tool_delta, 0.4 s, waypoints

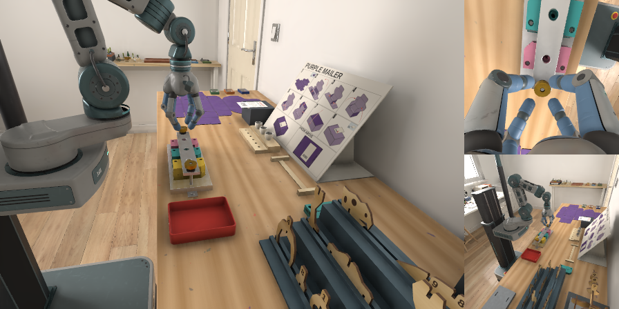R -142 291 769, 0 100 -1, -92 0 38, 39, tips 0 -29 158, 29 0 157, 0 29 157, -29 0 157. Base. Camera 1186, 2 46 89, 100 -5 0

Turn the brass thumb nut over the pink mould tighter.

R500500514500499500501t500500499i500500499m500500500r500500500 B500500500
